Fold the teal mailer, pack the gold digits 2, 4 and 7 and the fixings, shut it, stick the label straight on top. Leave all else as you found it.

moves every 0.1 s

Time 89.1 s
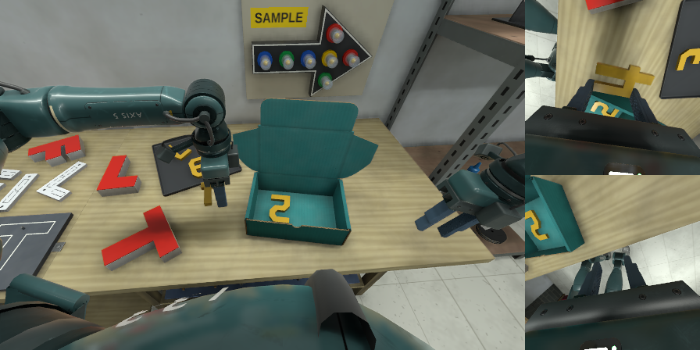C545 R580591307474597504596526487040e627558241 L479594333499600500485500599064e403537318 E515546

L553500500499507499500
L555500502500508499500
L555500502501508500500
L555500502501507500500
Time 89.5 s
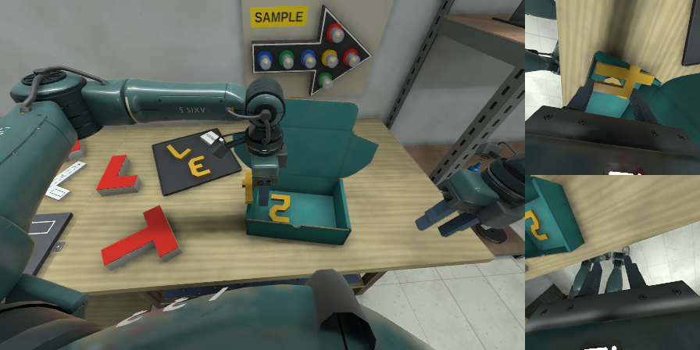C545 R580590307474597504596526487040e627558241 L500594334499600500495500600064e425538328 E515546

L554500502500507499500
L554500503500507499500
L554501503500508499500
L552503502501508500500
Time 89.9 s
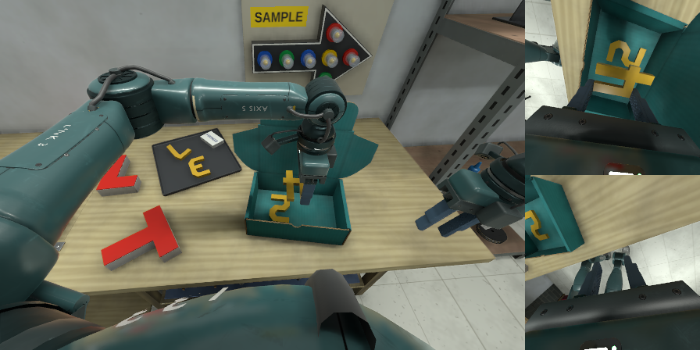C545 R580590307474597504596526487040e627558241 L524594334500600499506501600064e448538330 E515546

L547507502501507500500
L531523502
L514540501500501499500
L503550501
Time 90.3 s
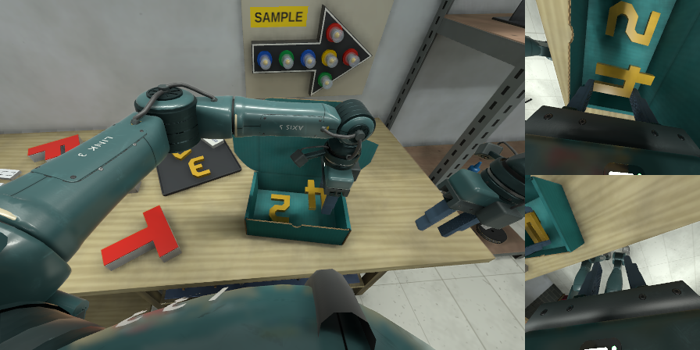C545 R580590307474597504596526487040e627558241 L538604334499600500512500599064e463543328 E515546

L500550501
L499540500
L499527500
L499513500
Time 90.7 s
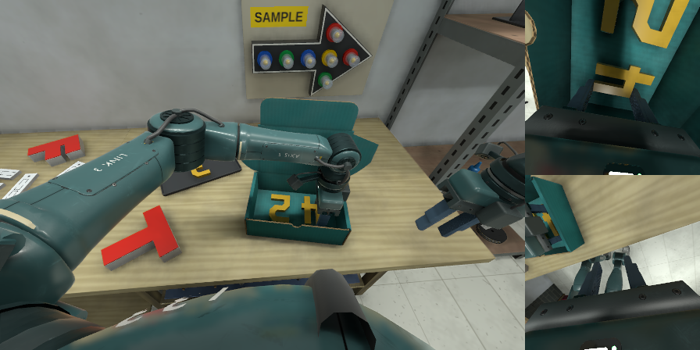C545 R580590307474597504596526487040e627558241 L538622335500600500512500599064e464552326 E515546

L500504500
hold
hold
L500501500500500500512
hold
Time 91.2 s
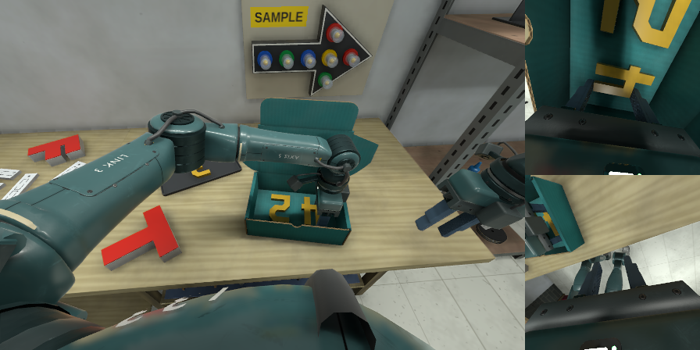C545 R580591307474597504596526487040e627558241 L538622335500600500513500599071e464553326 E515546

hold
hold
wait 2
L500488500
L500466501
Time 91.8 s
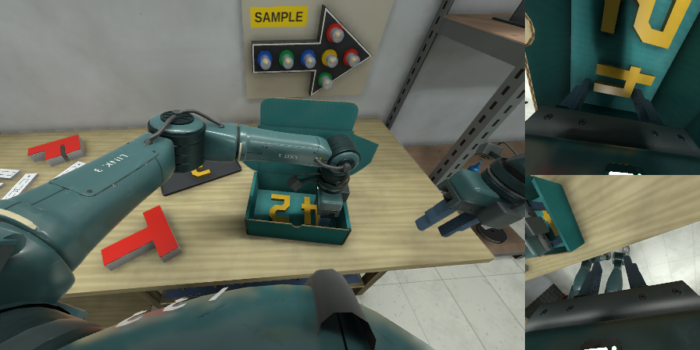C545 R580590307474597504596526487040e627558240 L538620335500600500512500599076e464552326 E515546

L500451501
L499449500
L493455500500499500495
L483465501500496500500
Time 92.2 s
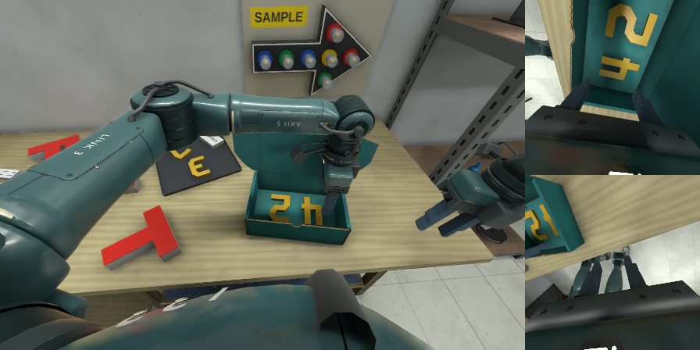C545 R580590307474597504596526487040e627558241 L537600335500600500512500599071e461541328 E515546

L470478502500493499495
L458490502500490499500
L451498502500488499495
L448500502500487498500
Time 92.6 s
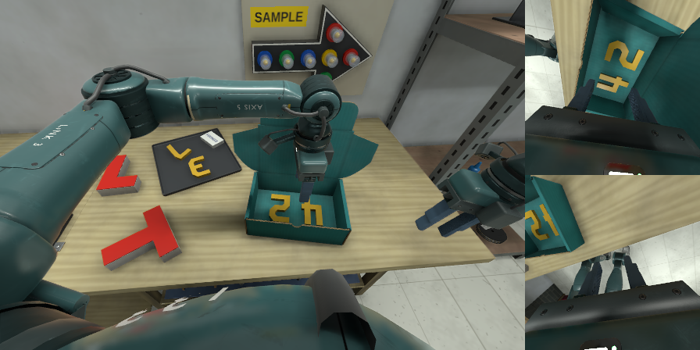C545 R580590307474597504596526487040e627558241 L520594336502600501498499600061e444538330 E515546

L448501502500487498495
L448501502500488499500e447498490
L448501502500488499495e448497486
L448500503500487499500e449498482
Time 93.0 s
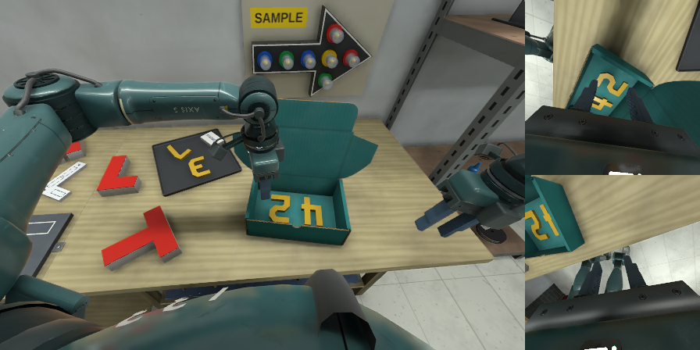C545 R580591307474597504596526487040e627559240 L500594337505600502482499598052e420538326 E515546

L448501503500487499495e450499478
L448501503500488498500
L451502506500488498495
L455503513500487499500
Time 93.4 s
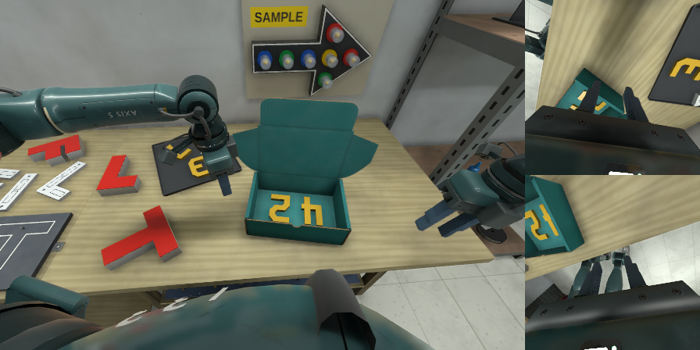C545 R580591307474597504596526487040e627558241 L475594339508600504461500592041e398538315 E515546

L462505523500487499495
L468507535501488499500
L473509542501488499500
L475510545502487499500
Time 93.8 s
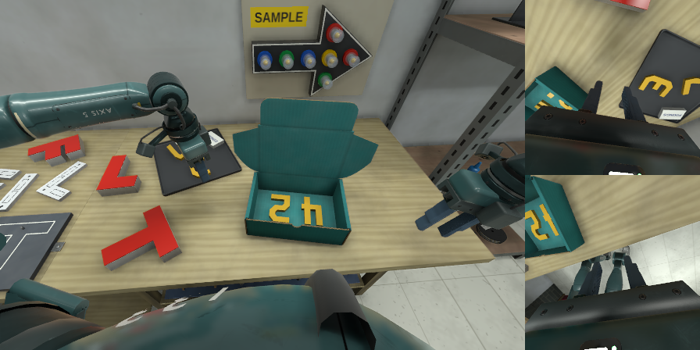C545 R580591307474597504596526487040e627558241 L460597353509599506444500583036e392539310 E515546

L476510546502487499500
L476510546502487499500
L476511546502487499500
L476510546502488499500e513501511
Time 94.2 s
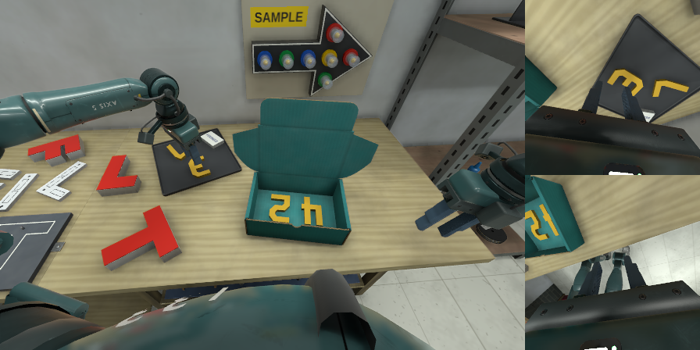C545 R580591307474597504596526487040e627558241 L450602373509599510429500570036e394541312 E515546

L477510546502488499500
L477510547502487499500
L476510547502487499500
L476510547502487499500
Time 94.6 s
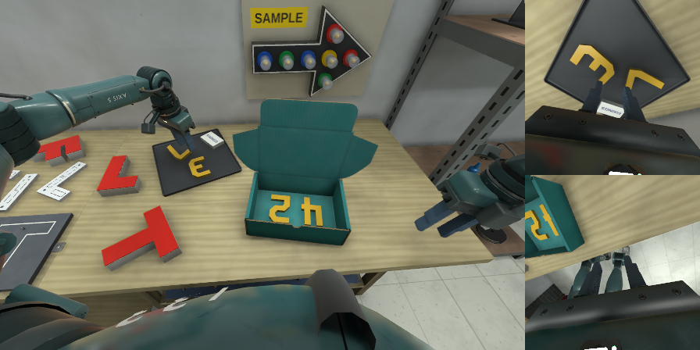C545 R580591307474597504596526487040e627559240 L441606391509599513418500557036e403543318 E515546

L482508536502490499500
L493503517
L499500505
hold
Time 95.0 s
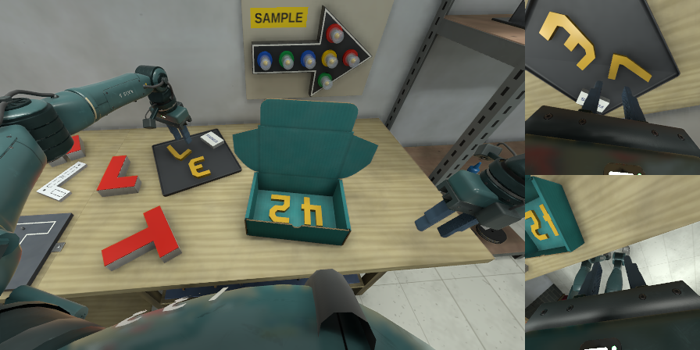C545 R580591307474597504596526487040e627559240 L434608403509598515412500548036e411545322 E515546

L501500500
L501508499
L500523499
L500532499
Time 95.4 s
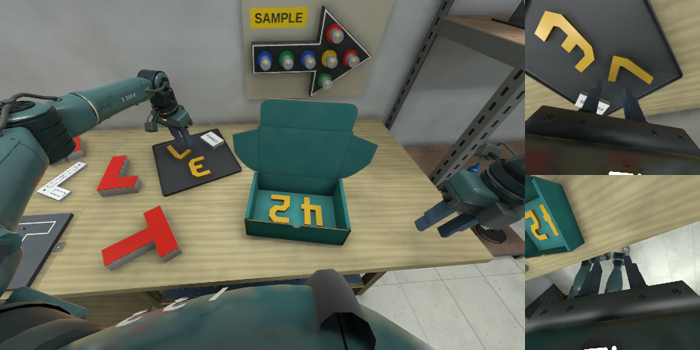C544 R580591307474597504596526487040e627559241 L435611403508598515412500548036e411547322 E515546

L500529500
L501518500
L500508500
hold
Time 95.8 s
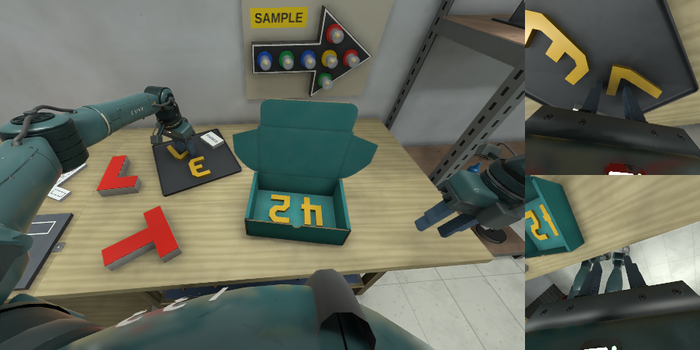C545 R580591307474597504596526487040e627559240 L434622403508598515412500548036e414551322 E515546

hold
L501500500500500500495
hold
hold
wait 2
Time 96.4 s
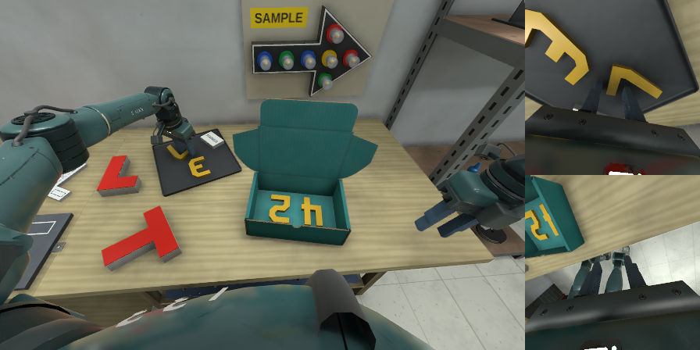C545 R580591307474597504596526487040e627559240 L435622403508598515412500548035e414551322 E515546

hold
L500500500500500500495
hold
L500500500500500500495
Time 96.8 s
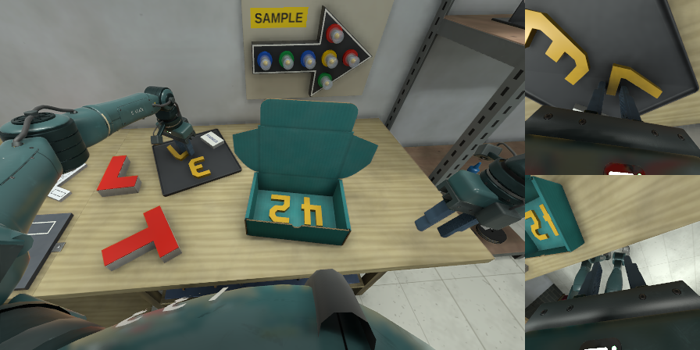C545 R580591307474597504596526487040e627559240 L435622403508598515412500548022e414551322 E515546

hold
L500500500500500500495
hold
L500500500500500500495
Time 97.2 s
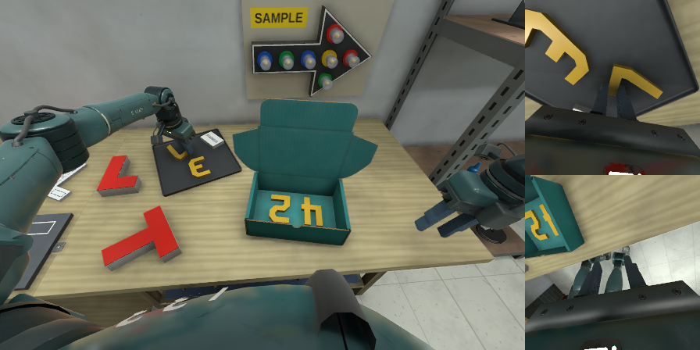C545 R580591307474597504596526487040e627559240 L435622403508598515412500548016e414551322 E515546

hold
hold
L500500500500500500505
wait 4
L499500500
hold
hold
hold
